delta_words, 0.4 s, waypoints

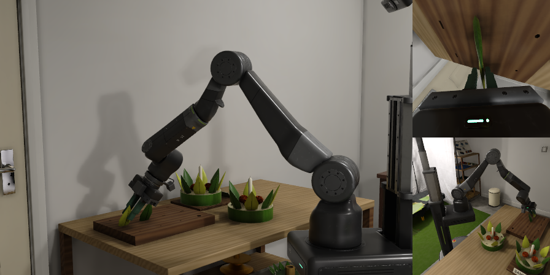R -257 464 1704, -59 81 -6, 63 41 -66, 18. Base. Camera 533, 0 13 99, 100 1 0

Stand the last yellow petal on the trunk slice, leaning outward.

R left 8 down 11 near 1 tipaway 0 close 9
